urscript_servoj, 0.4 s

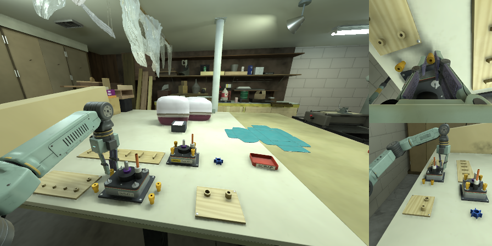R joints -49 112 75 73 72 110 -73, 774 89 42, 0 0 -100, 68 -74 0, 18. Torso joints 594. Base. Camera 243 -35 371, 89 -36 -28, -37 -93 0
servoj([-0.8591, 1.9507, 1.3047, 1.2795, 1.2611, 1.9182, -1.2717])
rq_move(218)
set_torso([0.594])
set_base([0.000, 0.000, 0.0000])

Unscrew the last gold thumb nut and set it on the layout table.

rq_move(186)
set_base([0.000, 0.000, -0.0004])
